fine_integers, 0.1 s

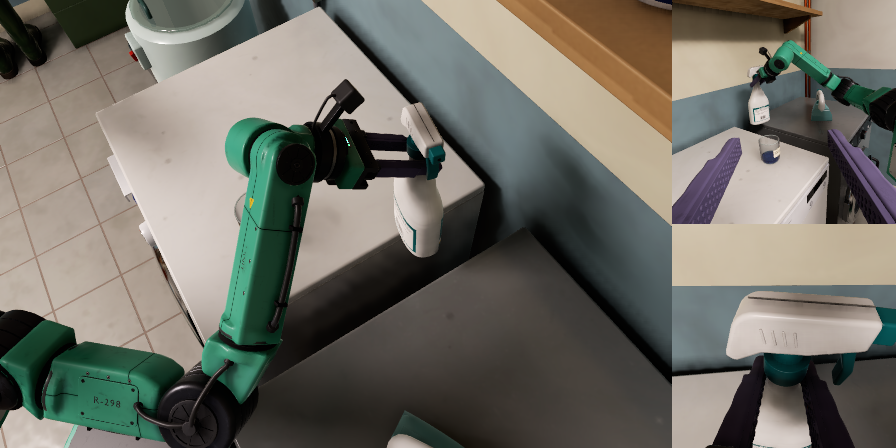R 438 -628 241, 48 -72 -50, -83 -55 0, 30. L 408 71 312, -15 -99 -7, -99 14 4, 80. Camera -2 -684 826, 47 21 -86, 25 -96 -10
43831,-62764,24128,20921,-11215,12039,2978,40825,7088,31170,11706,-13023,10373,8000

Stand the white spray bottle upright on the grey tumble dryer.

39939,-66222,24474,20410,-11762,11804,1553,40806,7196,31171,11687,-13021,10396,8000
